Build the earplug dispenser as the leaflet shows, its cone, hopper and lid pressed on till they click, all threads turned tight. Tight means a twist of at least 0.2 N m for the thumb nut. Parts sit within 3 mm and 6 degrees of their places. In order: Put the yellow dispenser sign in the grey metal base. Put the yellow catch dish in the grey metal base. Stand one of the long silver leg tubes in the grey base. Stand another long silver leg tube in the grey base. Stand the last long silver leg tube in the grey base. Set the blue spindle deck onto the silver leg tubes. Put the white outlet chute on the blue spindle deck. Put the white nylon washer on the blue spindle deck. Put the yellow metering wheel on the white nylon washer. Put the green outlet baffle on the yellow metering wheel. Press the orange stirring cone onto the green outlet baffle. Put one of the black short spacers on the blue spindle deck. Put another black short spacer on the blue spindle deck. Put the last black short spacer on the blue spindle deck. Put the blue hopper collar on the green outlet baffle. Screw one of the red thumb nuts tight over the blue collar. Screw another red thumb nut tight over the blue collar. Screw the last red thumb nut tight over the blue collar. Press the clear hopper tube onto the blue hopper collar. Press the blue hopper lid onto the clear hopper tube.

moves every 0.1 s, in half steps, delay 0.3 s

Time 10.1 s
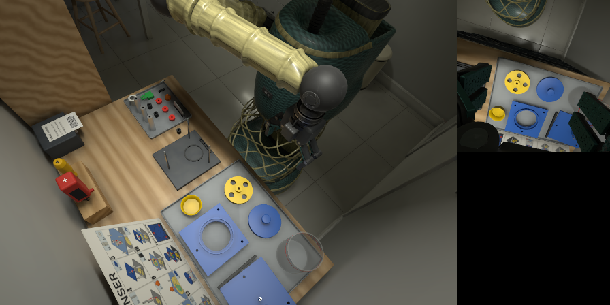C562 R555648333500600500561500421112e473603421

hold
R498500502 B500500501
B500500503
R496500502500502500500 B500500506
R494500502 B500500508
R490500503500502500500 B500500511
R486500505500504500500 B500500514
R481500507500504500500 B500500516
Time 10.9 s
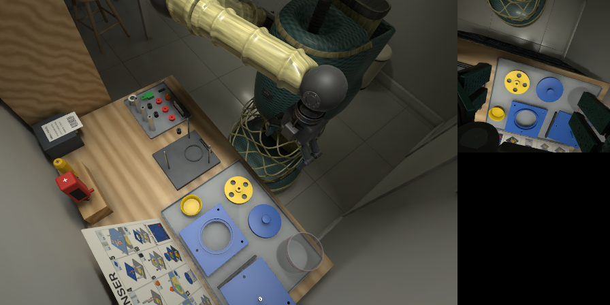C562 R556648333500600500561500421112e473603420

R477500508500504500500 B500500518
R473498510500506500500 B500500519
R471498510500508500500 B500500520
R469500510500508500500 B500500522
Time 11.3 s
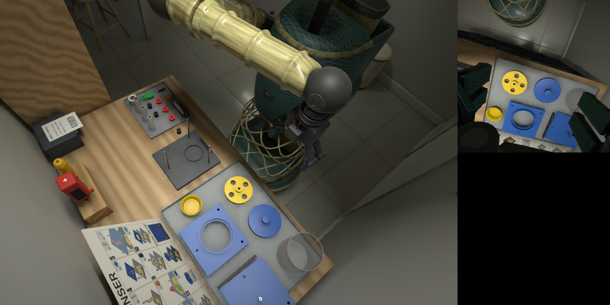C562 R558648332500600500563499422112e472604416

R465500512500508500500 B500500523
R463500511500508500500 B500500523
R461500513500508500500 B500500522
R461500513502508500500 B500500522
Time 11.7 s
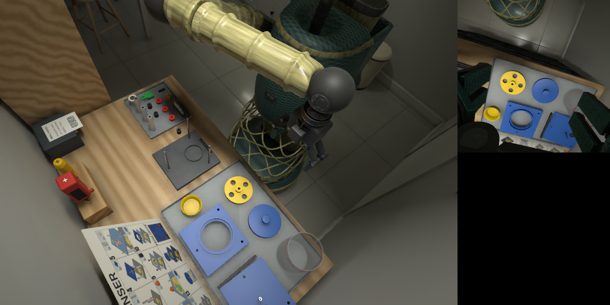C562 R560648332501600499563499423112e470604413

R461500513502508502500 B500500522
R463500513500508502500 B500500521
R465498512500510500500 B500500519
R465498512500508500500 B500500517
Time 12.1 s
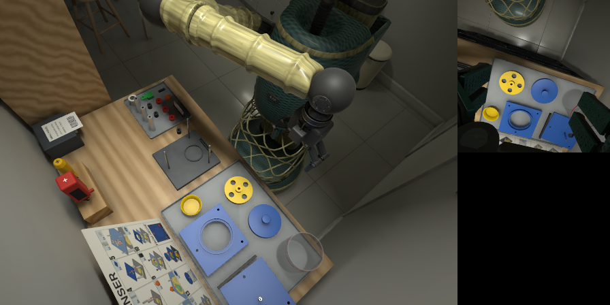C562 R560648332501600500564500423112e468605409

R467500512500508500500 B500500515
R471500512500506500500 B500500512
R473500508500506500500 B500500510
R477500506 B500500508
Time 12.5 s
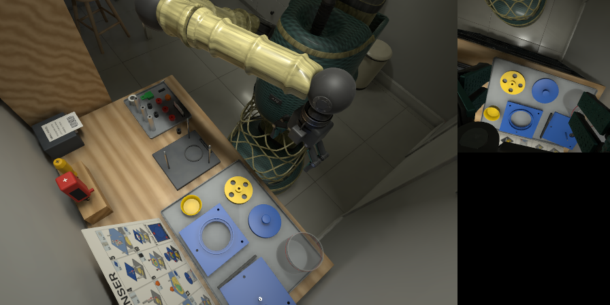C562 R559648332500600500563500422112e465605408

R484500505500504500500 B500500505
R488500505
R490500505500502500500
R492500503500502500500
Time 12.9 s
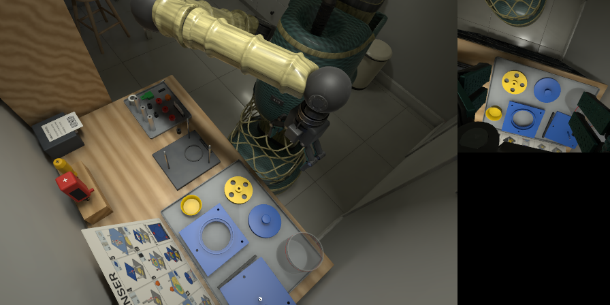C562 R557648332500600499562499422112e463605408

R496500502
hold
hold
R489504511500506500460
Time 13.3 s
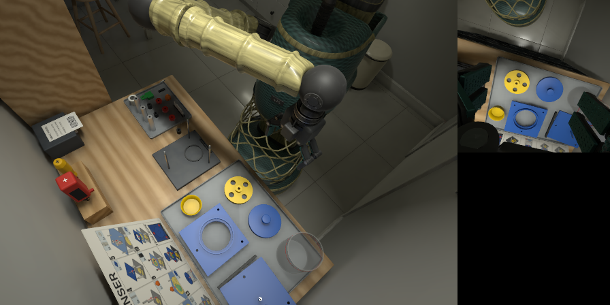C562 R555648333501600499561499421112e462606409

R474510522500514500460
R457516537500522500460
R446518548500528500460
R434520561500536500473
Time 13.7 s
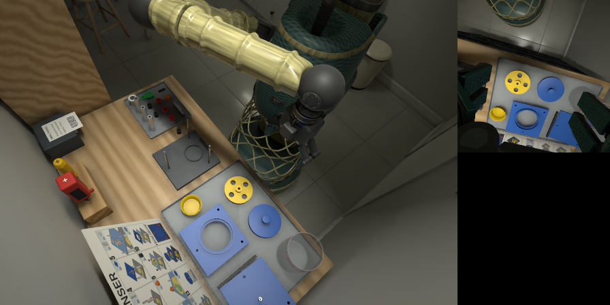C562 R553649335500600499558499419098e459606412

R423524571500542500500
R416526576502544500500
R414528576502546500500
R417528574502546500500
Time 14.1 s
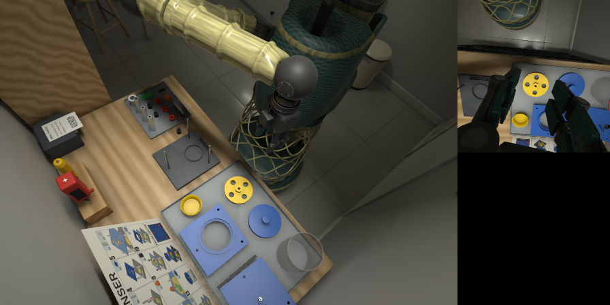C562 R540653347500600499537499407045e448606429

R417530574502544500500e453526605
R417534574502544502500e454532607
R417536574502546502500e460534611
R417538574502546500500e466540614
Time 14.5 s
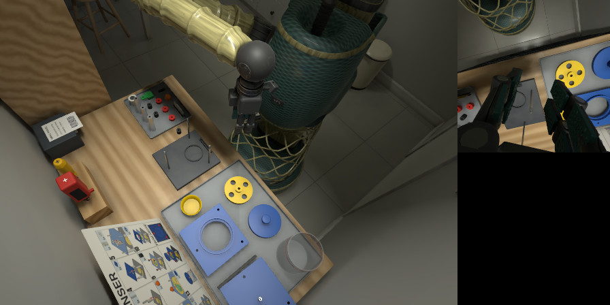C562 R521660363501600499503499400044e436610453

R417540574502544500500e468548614
R417542574500544502500e474554614
R417546574500546502500
R417552574502546500500
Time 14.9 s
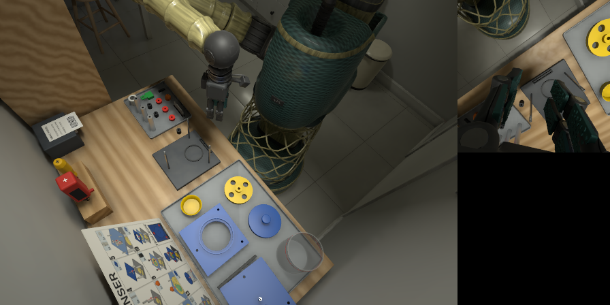C562 R503668380501600500469500405044e428620479

R419556572502544500500
R427558563502538502500
R442558552502532502500
R457556537502524502500
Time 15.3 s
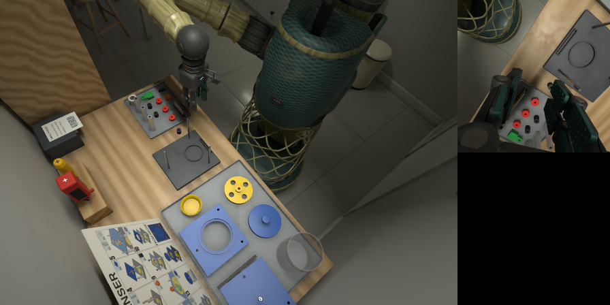C562 R484679397501600499438500422044e425635505

R468552526502516502500
R483544515
R496536504500502500500
R502520498
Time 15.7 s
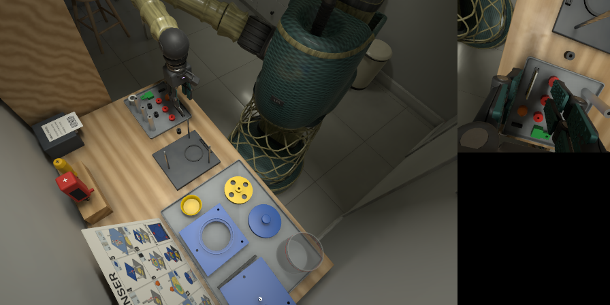C562 R472692407500600500422500437044e425646519

hold
hold
hold
hold
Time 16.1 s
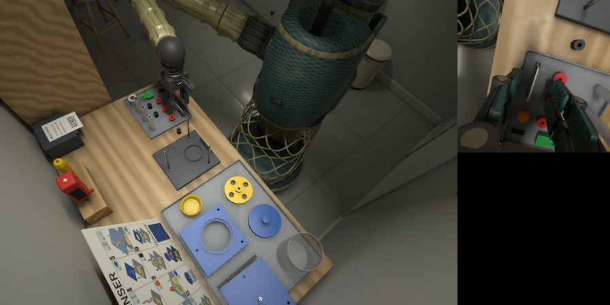C562 R471699409501600500421500439045e425649520

hold
R502498498
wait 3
R498514504500500500476
R495530508
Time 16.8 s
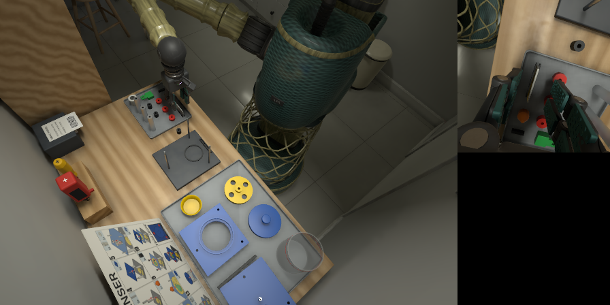C562 R471698408500600500421500439044e425648520

R498538506e498522506
R500538502e496522500
R500528498500502502500
R500514500
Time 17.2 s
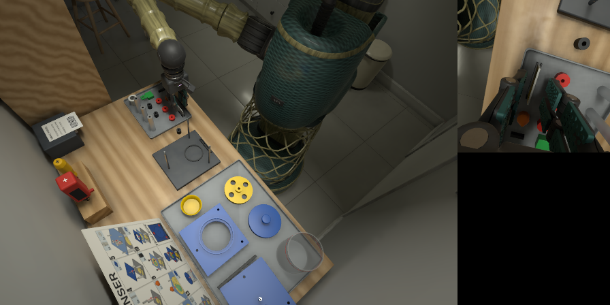C562 R470704410500600500421500439021e425651521

R502504500500500500500
hold
hold
R500500500500500500480
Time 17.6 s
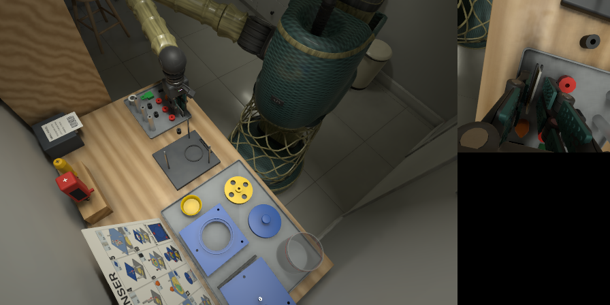C562 R470708409500600500421500439020e424653521

hold
hold
hold
hold
hold
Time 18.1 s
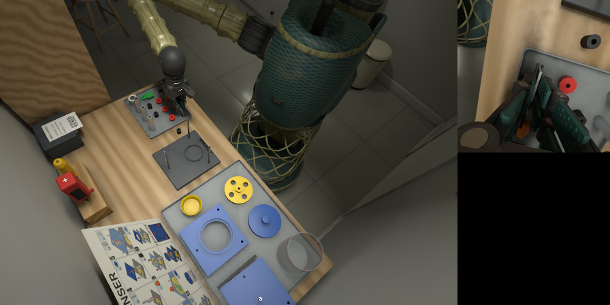C562 R470708410500600500421500439002e424653521

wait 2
R502478500
R504456496
R513438483
R524430466
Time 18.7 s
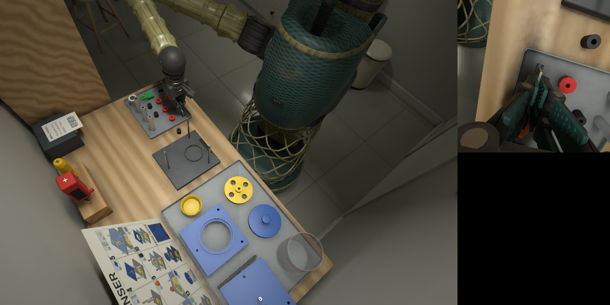C562 R470706410500600500421500439002e424653521

R538426445
R549424429
R554428424
R555438424e509432402
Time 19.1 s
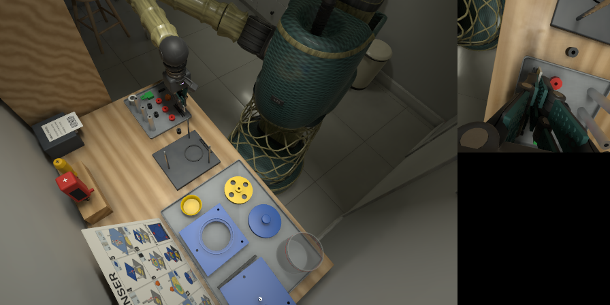C562 R475692402500600500421500439002e424642511

R553456426e511446403
R553476426
R554504424
R551532425
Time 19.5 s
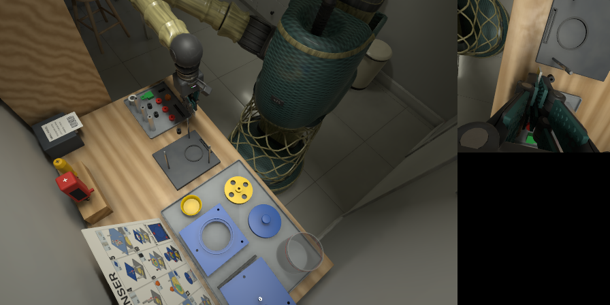C562 R487678386500600500421500439002e426626489

R540560441
R529578460
R515584481e491530461
R504580494e487536479
